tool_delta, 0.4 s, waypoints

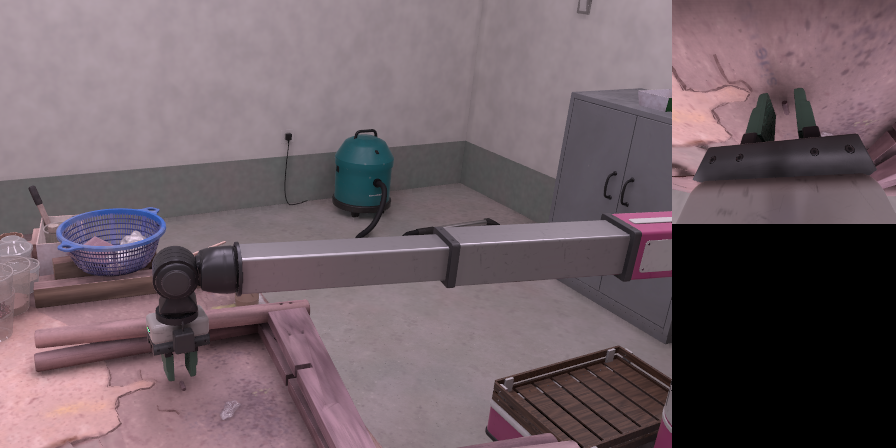R -238 678 986, 0 100 0, 89 0 45, 26. Camera 707, 2 37 93, 100 -5 0

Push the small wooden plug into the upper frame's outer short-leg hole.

R500500517500500501498
